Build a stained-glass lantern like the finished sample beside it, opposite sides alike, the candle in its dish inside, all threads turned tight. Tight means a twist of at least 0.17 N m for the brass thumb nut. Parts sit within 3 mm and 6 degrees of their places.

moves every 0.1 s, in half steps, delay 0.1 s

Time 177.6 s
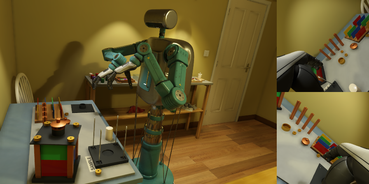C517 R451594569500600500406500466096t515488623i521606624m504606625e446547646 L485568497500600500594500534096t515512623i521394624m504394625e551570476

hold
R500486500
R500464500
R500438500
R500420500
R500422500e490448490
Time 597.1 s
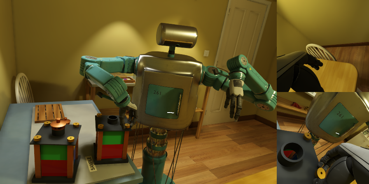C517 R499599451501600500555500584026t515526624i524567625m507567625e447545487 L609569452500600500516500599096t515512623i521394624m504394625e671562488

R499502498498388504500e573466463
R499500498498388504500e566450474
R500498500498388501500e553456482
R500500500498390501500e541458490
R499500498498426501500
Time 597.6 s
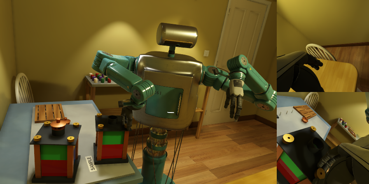C517 R499599451501600500456500590026t515526624i524567625m507567625e465537479 L609569452500600500516500599096t515512623i521394624m504394625e671562488

R500500500500470500500
hold
R500500500500500500500
Rm500498500
R500500500500514500500t500504500i500496500m500495500
R500500500500530500500m500495500e500498500
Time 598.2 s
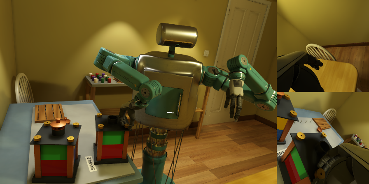C517 R499599451500600500436500577026t515526624i524567625m506567625e467533478 L609569452500600500516500599096t515512623i521394624m504394625e671562488

R499500498500560500500i500496500m500495500
R499500498500590500500t501499500m500499500
R500500500500608500500t501503500m500497499e462510513
R500500500500610500500t502507498i500498499m500495497
R500500500500610500500t501510498i499497499m499494497e436502532
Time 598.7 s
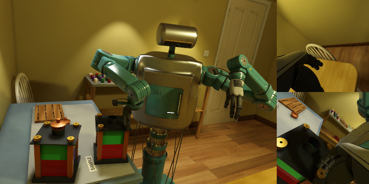C517 R499599451500600500494500600021t515528624i524563625m507564626e462535480 L609569452500600500516500599096t515512623i521394624m504394625e671562488

R499500498500612500500
R499500498500612500500t501509498i499496499m499494498e422492554
R500500500499610498500m500493498
R500500500499610498500e425480570
R499500498500612500500t500508498e430488573
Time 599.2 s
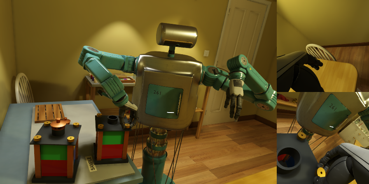C517 R499599451499600500582501557018t515531624i523563625m506563625e444534491 L609569452500600500516500599096t515512623i521394624m504394625e671562488

R499500498500610500500
R499500498497606500500
R499500498497590500500e481452547
R499500498497566500500
R499500498497552500500e517436514
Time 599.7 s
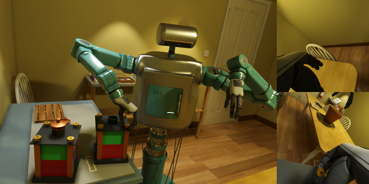C517 R499599452499600500594501465018t515531624i524563625m506563626e431527507 L609569452500600500516500599096t515512623i521394624m504394625e671562488

R499500498498548501500
R499500498498548501500e540426501
R497500500500544500500e524458501
R497500500500540500500e504492502
R497500500501540502500e484522503
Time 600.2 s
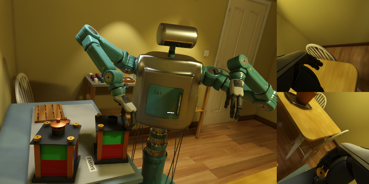C517 R499599451500600500568500427018t516530624i524563625m506562626e437511509 L609569452500600500516500599096t515512623i521394624m504394625e671562488

R499500498500542503500e479536499
R499500498498544501500e481542495
R497500500498564501500t498508498m500495498e488552482
R497500500498592501500
R499500498500608500500
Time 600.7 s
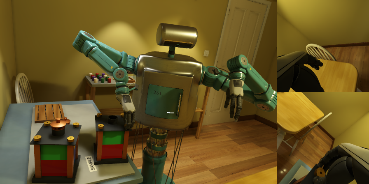C517 R499599452500600501530501405018t516530624i524563625m506562626e434520508 L609569452500600500516500599096t515512623i521394624m504394625e671562488

R499500498500612500500
R496500498498612501500
R497500500500612503500e586498432
R497500500501612502500t500510497e588494443
R497500500501612502500e580496455
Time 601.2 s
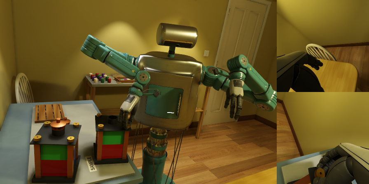C517 R499599451501600500435501424018t514529624i523562625m507562625e451522490 L609569452500600500516500599096t515512623i521394624m504394625e671562488

R497500500500610503500
R498500501500608503500e558504473
R498500501500574500500e541492487
R498498501500530500500
Rt502509498i500498500m500497499
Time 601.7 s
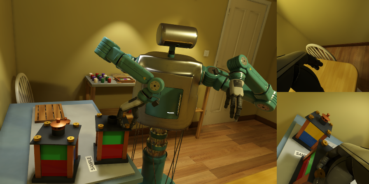C517 R499599451500600501400500507018t513529624i523561625m507562625e468522481 L609569452500600500516500599096t515512623i521394624m504394625e671562488

Rt502508498
Rt502507498
R500498500500486500500t500503499i500499499m500499499
R500498500500470500500t499500500i500500499m500500499
R500498500499440498500t499499500i500501500m500501500
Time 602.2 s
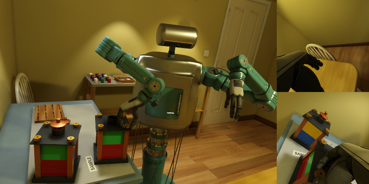C517 R499599451500600501400500506019t514528624i524562625m507562626e468521482 L609569452500600500516500599096t515512623i521394624m504394625e671562488

R500498500499408498500t499498500i500502500m500502500e460474527
R500500500500392500500i500502500m500502500
R500500500500390500500
R500500500500390500500i500502500m500503500e421494552
R498500501500390500500t501501500
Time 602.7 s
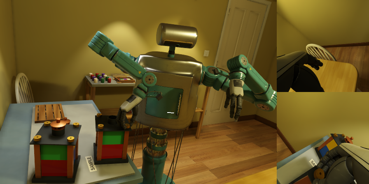C517 R499598451500600501427500432024t513526624i524564625m507565625e456517489 L609569452500600500516500599096t515512623i521394624m504394625e671562488

R500500503500390500500
R501500502500390500500e409534572
R500500500499398498500
R497500500502408499500i500501500
R499500498502416499500t501500500
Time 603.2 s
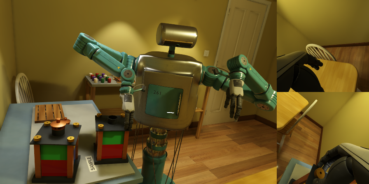C517 R499598452499600500518500402025t514527624i524565625m507567625e434522506 L609569452500600500516500599096t515512623i521394624m504394625e671562488

R499500496499426498500
R499498496499436498500e492506509
R499500498500440500500e486536501
R502500499500436500500e479564497
R500500500500430500500e485582489
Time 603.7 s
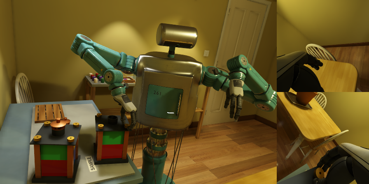C517 R499598451499600500575500433025t515527624i524566625m507567625e430525511 L609569452500600500516500599096t515512623i521394624m504394625e671562488

R500500500500424500500e498580476
R498502501500412500500
R500500500500400500500
R502500499499392498500
R502500499499388498500
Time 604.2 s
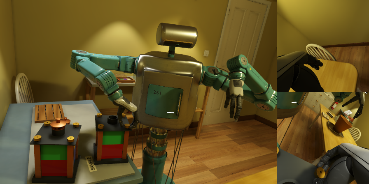C517 R499598451499600500600501503025t515527624i524567625m507567625e432542502 L609569452500600500516500599096t515512623i521394624m504394625e671562488

R501500502498386501500e575506425
R501500502498388501500
R500500500500388503500e581488441
R499502498500388503500
R499500498497388503500e573470460
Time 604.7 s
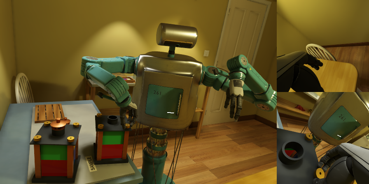C517 R499598452502600500549499587025t515527624i524567625m507567625e450544485 L609569452500600500516500599096t515512623i521394624m504394625e671562488

R500500500497388503500e568452470
R499498498497388503500e554454481
R499500498498390501500e545454489
R499500498500418503500
R500498500501462502500
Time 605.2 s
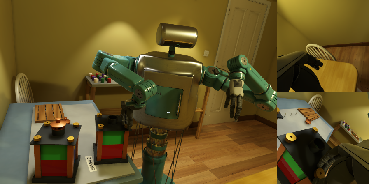C517 R499598451501600500450500587025t515527624i524567625m507567625e466535478 L609569452500600500516500599096t515512623i521394624m504394625e671562488

R500500500500490500500
hold
Ri500501500m500499500
R500500500500512500500t500504500i500497500m500495500
R500500500500526500500e498498501
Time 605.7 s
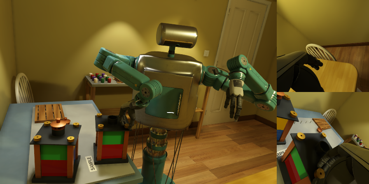C517 R499598451500600500436500577025t515527624i524567625m507567625e468533478 L609569452500600500516500599096t515512623i521394624m504394625e671562488

R500500500500554500500t500504500m500495500
R500500500500586500500t500499500i500497501m499500500
R498502501500604500500i500497501e462512513
R497502500500610500500t501503499i499500500m500497499
R499498498500610500500t501508498i499499498m500495498e437504531
